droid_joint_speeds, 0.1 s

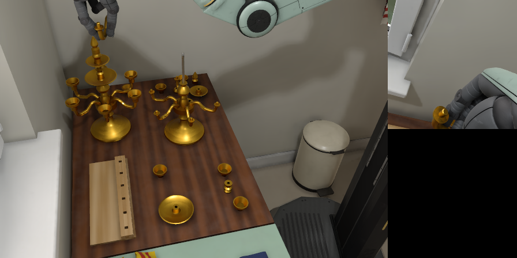R joints -11 60 75 -9 -105 12, 812 129 568, -11 1 -99, 99 -9 -11, 6, tips 19 43 148, 31 68 150, 8 69 150, -13 52 67. Torso joints 832. Base. Camera 552 948 1009, 4 -74 -68, -100 -5 0

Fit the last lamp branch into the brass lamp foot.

[0.01, 0.05, -0.20, 0.01, 0.12, 0.01, 1.00, 0.000, 0.000, 0.000, 0.000, 0.000, 0.000, 0.000, 0.000, 0.000, 0.000, 0.000, 0.000, 0.000, 0.000, 0.000, 0.00]
